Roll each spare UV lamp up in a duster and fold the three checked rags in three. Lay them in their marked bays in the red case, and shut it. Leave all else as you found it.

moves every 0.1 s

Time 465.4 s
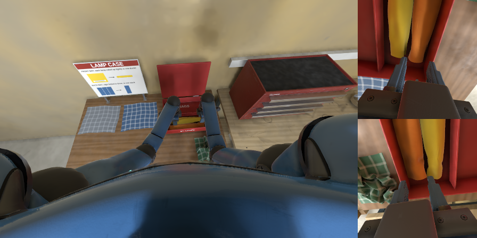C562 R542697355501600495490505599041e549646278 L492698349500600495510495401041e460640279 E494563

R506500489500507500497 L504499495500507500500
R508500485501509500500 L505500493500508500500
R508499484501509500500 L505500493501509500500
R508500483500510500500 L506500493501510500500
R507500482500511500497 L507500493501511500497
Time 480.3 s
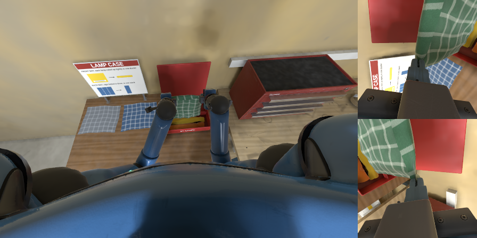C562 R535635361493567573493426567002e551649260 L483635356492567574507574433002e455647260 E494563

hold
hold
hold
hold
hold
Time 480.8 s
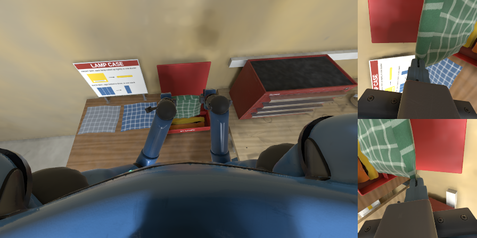C562 R535635361493567573493426567002e551649260 L483635356492567574507574433002e455647260 E494563

hold
hold
hold
hold
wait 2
B503500500
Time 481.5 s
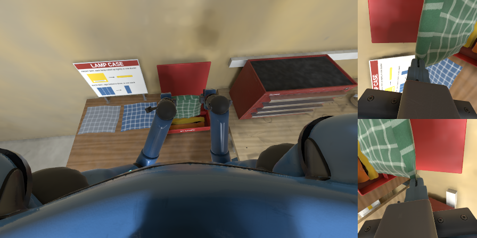C562 R535635361493567573493426567002e551649260 L483635356492567574507574433002e455647260 E494563

B510500500
L500500501 B518500500
B521500500
B518500500
B510500501
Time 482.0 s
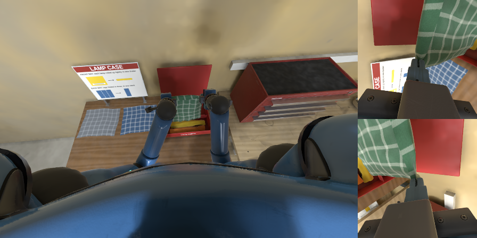C562 R535635361493568573493426567002e551649259 L483636355492567574507574433002e455647259 E494563

R500498497
hold
hold
hold
hold
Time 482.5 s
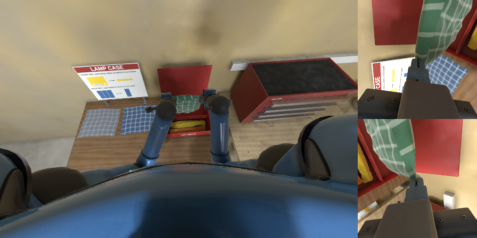C562 R535634362493567574494426567002e551649262 L483635356492567574507575434002e455647262 E494563

hold
hold
hold
hold
hold
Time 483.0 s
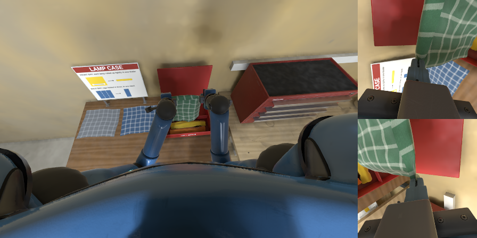C562 R535635361493568573493426567002e551649259 L483635355492567574507574433002e455647260 E494563

hold
R499500510 L499500510
R499501521499500500500 L499501521499500500500
R499501527498500500500 L499501527498500500500
R499500529 L498500529
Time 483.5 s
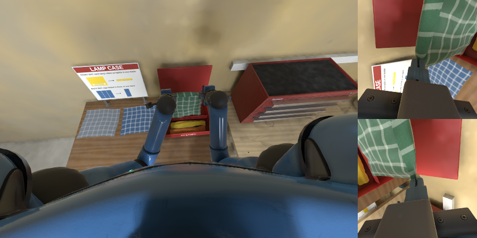C562 R535635368493568572494427568002e550648267 L483635363492568573507573432002e457645266 E494563

R499499530499500500500 L499499530499500499500
R499499530498500499500 L499499531498500499500
R499499531 L498499531
R498499532499500500500 L498499531499500500500
R498499531499500500500 L498500531499500500500
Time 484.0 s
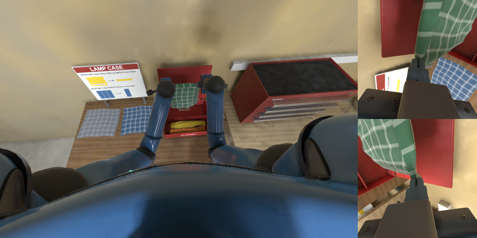C562 R534635386493571570493429570002e548644284 L482635380493570571508571430002e460640279 E494563

R499499529499500500500 L498500529498500500500
R499500525499500500500 L499499525
R499499520499500500500 L499499520
R500499510 L499499511500500500500
R500499502
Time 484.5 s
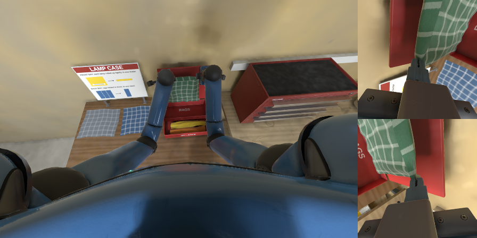C562 R533635398493572569493431572002e546640294 L481636392493572569508569428002e462635288 E494563

hold
hold
hold
hold
hold
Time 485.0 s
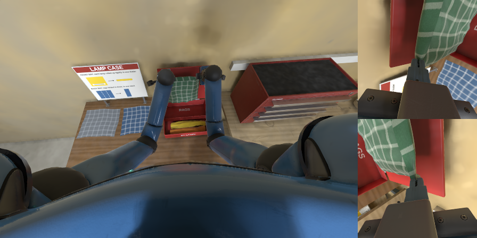C562 R533635398493572569493431572002e546640294 L481635393493572569508570429002e462635289 E494563

R500501500 L500502500
R500507499e500508501 L500507499e500508500
R500515499e500517501 L500515499e500517501
R500522500e500522500 L500522500e500522500
R500526501e500522498 L500526501e499522499
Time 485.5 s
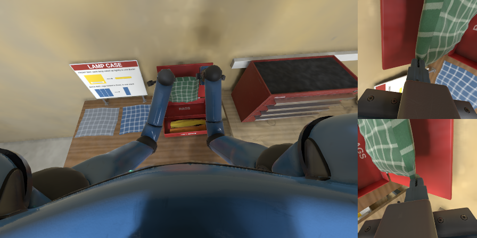C562 R533635398493572569493431572002e546640294 L481636393493572569508570429002e462636289 E494563

R500525500e500521498 L500525500e499521499
R500520500e500520500 L500521499e500520500
R500518499e500520501 L500518499e500520501
R500519499e500520501 L500518499e500520501
R500516500e500519503 L500516500e500519502
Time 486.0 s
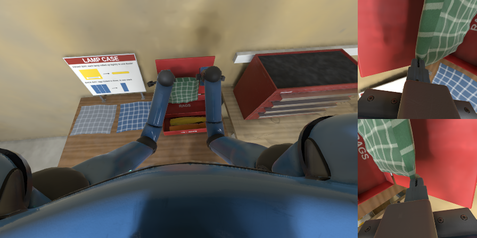C562 R533636398493572569493431572002e547640293 L481637393493572569508570429002e462636288 E494563

R500508500e499513504 L500509500e501513503
hold
hold
hold
hold
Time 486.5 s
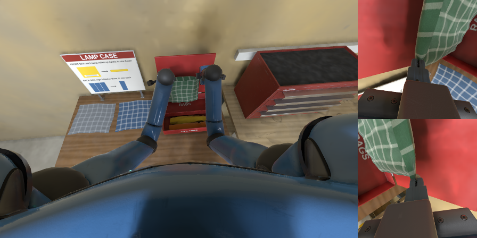C562 R533635398493572569493431572002e546640294 L481635393493572569508569428002e462635289 E494563

hold
hold
hold
hold
hold
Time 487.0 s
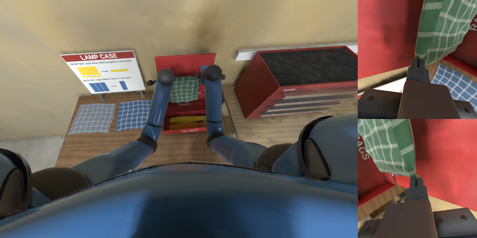C562 R533635398493572569493431572002e546640294 L481635393493572569508569428002e462635288 E494563

hold
hold
hold
hold
hold
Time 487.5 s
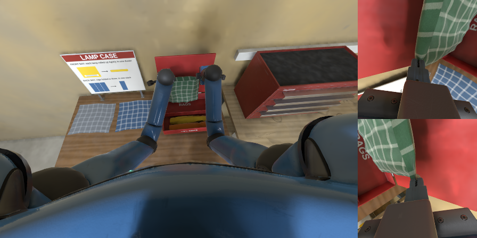C562 R533635398493572569493431572002e546640294 L481635393493572569508569428002e462635289 E494563

hold
hold
hold
hold
R500505497 L500504498499500500500
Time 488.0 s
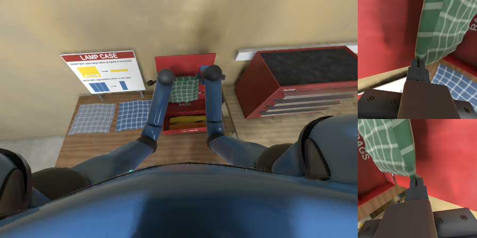C562 R533635398493572569493431572002e546640294 L481635393493572569508569428002e462635289 E494563

R500510495499499499500 L501508496498500499500
R500511493498499499500 L502510493498500499500
R500510491498500500500 L501511491498500500500
R501511488497500500500 L501512489497500500500
R501512487497500499500 L501511488497500499500
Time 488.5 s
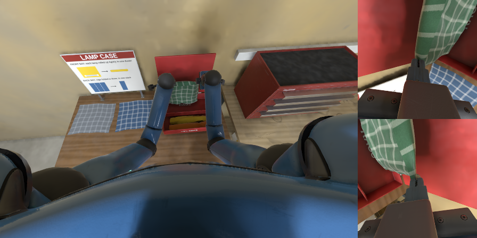C562 R534641393493575566492434575002e547642290 L482641388493575566508566425002e461637286 E494563

R501512487497500499500 L501512487497500499500
R501513487496500500500 L501513486496500500500
R502513487496500500500 L501513486496500500500
R502513487496500499500 L502513486496500500500
R501513486495500499500 L502513487495500499500
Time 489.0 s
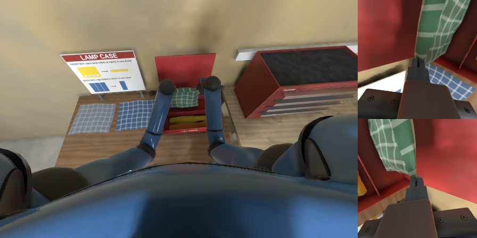C562 R534649386494580560492440579002e548644284 L483649381494580560508560421002e460640281 E494563

R501513486495500500500 L501514487495500499500
R501514486495500500500 L501514486495500500500
R501513487495500499500 L501513486495500500500
R501512487496499499500 L501512487495500499500
R502512488496499500500 L501512488496500499500
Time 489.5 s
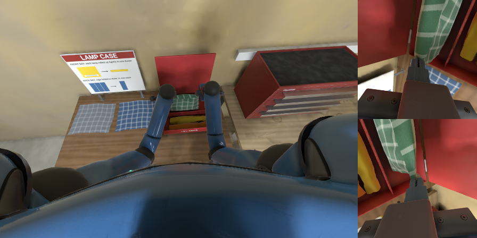C562 R535656378495585553491447584002e548646279 L483656373495585552509553415002e459642277 E494563

R502511489496500500500 L501511489496500500500
R501510489496500499500 L502510489496500500500
R501510490496500499500 L501510490496500499500
R501508492496500500500 L501508492496500499500
R500504496 L500504496
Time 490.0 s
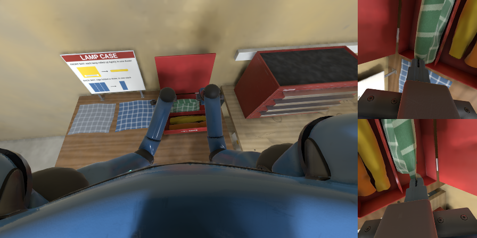C562 R536661374495588547491453588002e549646276 L484661368496588547509547412002e458643274 E494563

R500501499 L500501499
hold
hold
hold
hold
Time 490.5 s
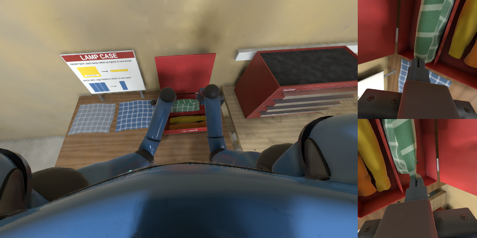C562 R536661374495588547491453588002e549646276 L484661368496588546509547412002e458643274 E494563

hold
hold
hold
hold
hold
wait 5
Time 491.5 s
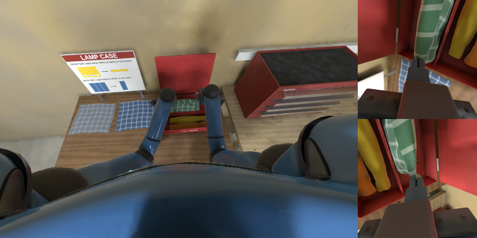C562 R536661374495588547491453588002e549646276 L484661368496588546509547412002e458643274 E494563

R500502504 L499502504
R499505508499500500500 L499505508
R499506511 L499506511499500500500
R499507511499500500500 L499507512498500500500
R499508511498500499500 L499508511
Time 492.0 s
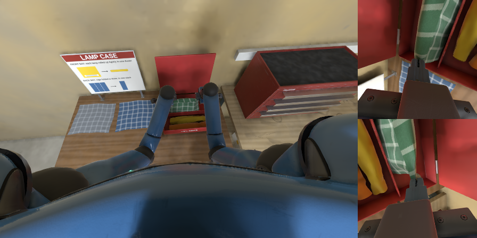C562 R535665378495589545491455589002e549646279 L484664373496589545509545411002e458641277 E494563

R499509512 L499509511499500500500
R498510512499500500500 L499510512499500500500
R498510512499500500500 L498510513499500500500
R499511513498500500500 L498511513498500500500
R499512513 L499512512
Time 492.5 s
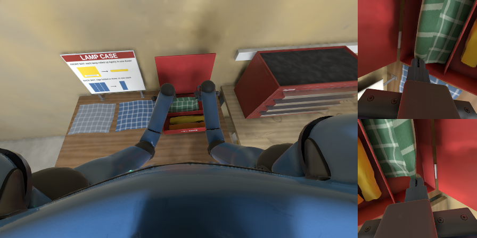C562 R534671386496591542490457590002e548644285 L483671380496591542509542410002e459639283 E494563

R499512513499500500500 L499512513499500499500
R499513512499500500500 L499513512498500499500
R499512511498500500500 L499513511
R499513510 L499513511499500500500
R499513510499500500500 L499513510499500500500
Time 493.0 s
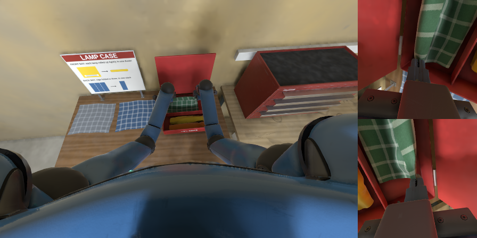C562 R534678392496592540490460591002e547641291 L482678387496592540509540409002e460636288 E494563

R499513509499500500500 L499512509498500500500
R499512509499500500500 L499512508
R499511508498500499500 L499511508
R499510506 L499511506499499500500
R499509505499500500500 L499509505
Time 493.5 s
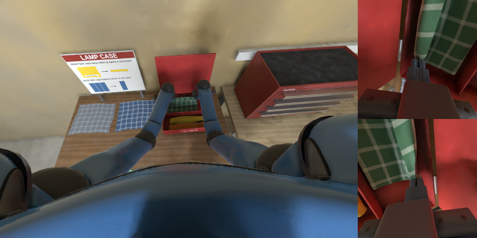C562 R533685397496593537490462592002e546639295 L482685391496593538510538408002e460633292 E494563

R499505503 L499505503499500500500
R500501500 L500501500
hold
hold
hold
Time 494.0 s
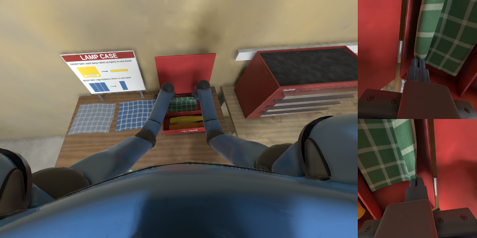C562 R533686397496593537490463592002e546639296 L482686392496593537510537408002e460632294 E494563

hold
R501502494496500499500 L501502494496500499500
R501505488491500499500 L501505488491500499500
R501507486488500499500 L501507486488500499500
R502508485486500499500 L502508485486500498500
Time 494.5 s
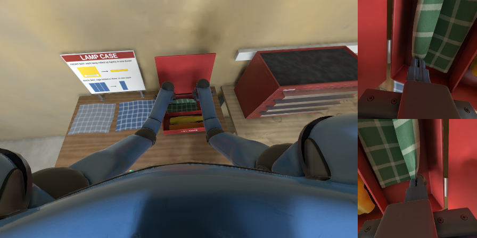C562 R534688392498597524490476596002e546638298 L482688387498597524510524403002e461631296 E494563

R502509485485500499500 L501510484485500498500
R501510485486500498500 L501511485486500499500
R501510487487500498500 L501510487487500499500
R501509490489500499500 L501508490489500499500
R500505494493500500500 L500505494493500499500
